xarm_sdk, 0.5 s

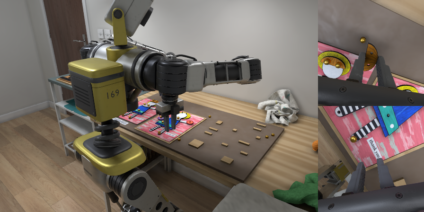R 218 -48 66, 0 0 -100, 99 -15 0, 24. L 496 211 71, 0 0 -100, 24 -97 0, 23. Base. Camera -427 -668 555, 63 67 -40, 72 -70 -3
right.set_servo_cartesian([218.3, -47.5, 65.8, 179.9, -0.3, 81.5])
right.set_gripper_position(187)
left.set_servo_cartesian([496.5, 210.8, 70.7, 180.0, -0.1, 14.0])
left.set_gripper_position(178)
base.move(0.0, 0.0, 0.0)

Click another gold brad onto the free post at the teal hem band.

right.set_servo_cartesian([229.7, -88.5, 57.7, 180.0, 0.0, 94.6])
left.set_servo_cartesian([460.1, 126.5, 71.4, 180.1, 0.1, 56.4])
left.set_gripper_position(140)
